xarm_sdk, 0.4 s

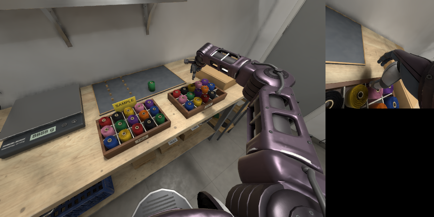R 666 -367 111, 8 -2 -100, 92 -37 9, 54, tips 12 6 104, 20 73 105, 6 73 106, -8 33 54, -18 33 49. Base. Camera 128 -24 461, 66 -18 -73, -27 -96 0
arm.set_servo_cartesian([665.9, -367.2, 111.1, 175.0, -0.5, 67.9])
arm.set_gripper_position(572)
arm.move_thumb(12.2, 5.9, 104.5)
arm.move_index(20.1, 72.6, 105.4)
arm.move_middle(5.5, 72.9, 105.8)
arm.move_ring(-8.0, 33.2, 53.8)
arm.move_little(-17.6, 32.5, 49.4)
base.move(0.0, 0.0, 0.0)

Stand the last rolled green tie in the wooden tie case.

arm.set_servo_cartesian([684.4, -273.2, 110.8, 175.1, -0.5, 75.3])
arm.set_gripper_position(573)
arm.move_thumb(12.3, 5.2, 104.5)
arm.move_index(20.1, 73.1, 105.4)
arm.move_middle(5.5, 73.6, 105.8)
arm.move_ring(-8.0, 33.2, 54.8)
arm.move_little(-17.5, 33.2, 49.0)
base.move(-0.1, 0.1, 0.0)
